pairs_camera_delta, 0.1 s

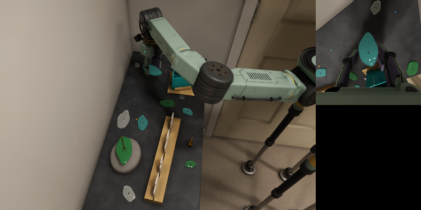R -26 -166 1089, -1 60 80, 62 -62 47, 51. Camera 840, 0 -60 -80

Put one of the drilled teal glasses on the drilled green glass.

position x=-15 y=+20 z=-50 rotation rx=+0.0 ry=+3.9 rz=+5.2 grip=-4
